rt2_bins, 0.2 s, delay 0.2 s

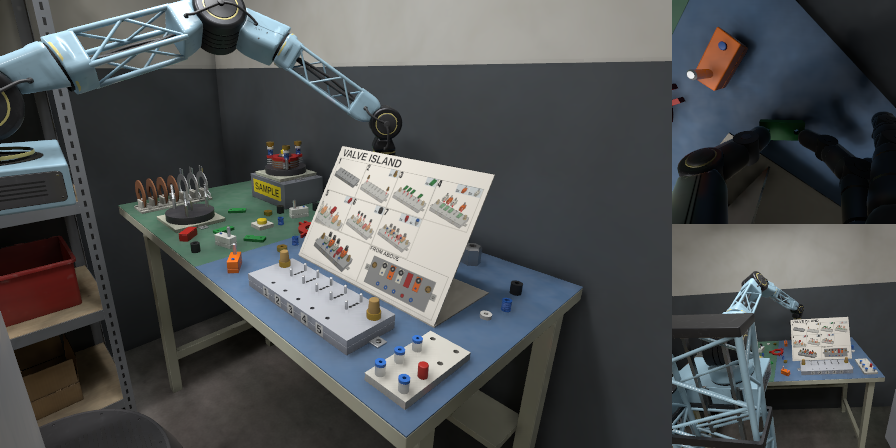R 879 -193 45, 1 -1 -100, 68 -73 1, 33, tips 0 -28 176, 30 107 171, 0 28 178, -30 108 169. Base. Camera 150 -1007 443, 54 77 -35, 82 -57 0

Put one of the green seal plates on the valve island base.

0 126 128 169 128 129 127 224 128 128 128 128 126 129 128 128 128 128 124 129 128 128 128
